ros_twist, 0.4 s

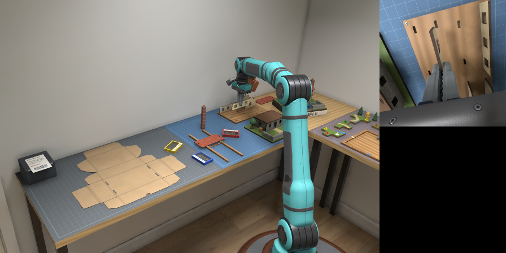R 764 -318 91, 1 0 -100, 100 -1 1, 3. Base. Camera -554 1078 942, 69 -55 -47, -61 -79 3

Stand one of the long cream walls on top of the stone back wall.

twist: {linear: {x: -0.238, y: -0.076, z: 0.062}, angular: {x: 0.00, y: -0.01, z: 0.02}}
gripper: {position: 0.000}
cmd_vel: {linear: {x: 0.000, y: 0.000}, angular: {z: 0.000}}
